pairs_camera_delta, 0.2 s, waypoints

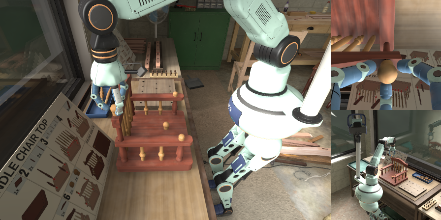R -153 -11 560, -2 79 61, -47 53 -70, 33, tips 0 -25 147, 23 13 146, -19 11 146. Base. Camera 633, 1 -79 -61

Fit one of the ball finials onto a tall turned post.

grip=+2 thumb thumb_x=+0 thumb_y=-1 thumb_z=+0 index index_x=-1 index_y=+0 index_z=+0 middle middle_x=-3 middle_y=+2 middle_z=+0 | base forward=+0 left=+0 turn_left=+0.0
